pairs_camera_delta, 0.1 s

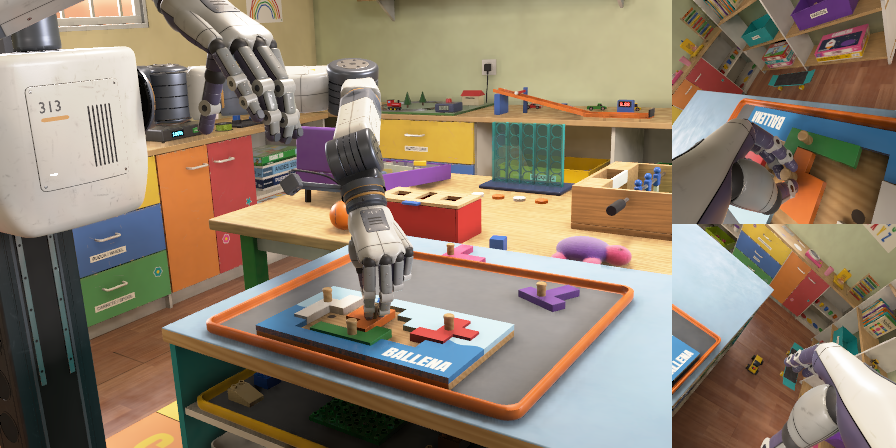R -90 -100 736, 6 96 26, 80 12 -59, 96, tips 15 -12 123, 21 106 124, 4 106 125, -13 107 122, -28 104 102. L 52 116 1024, 6 96 27, -26 -24 94, 5, tips 15 -36 124, 24 -56 126, 6 -56 125, -10 -41 59, -22 -40 53. Camera 431, -6 -96 -26

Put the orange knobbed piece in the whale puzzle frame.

L: position x=+1 y=+2 z=+0 rotation rx=+0.0 ry=-0.2 rz=-0.1 grip=-5 thumb thumb_x=+1 thumb_y=-6 thumb_z=-1 index index_x=-1 index_y=+5 index_z=-2 middle middle_x=+0 middle_y=+1 middle_z=+0 ring ring_x=+0 ring_y=+0 ring_z=+1 little little_x=+0 little_y=+0 little_z=+0
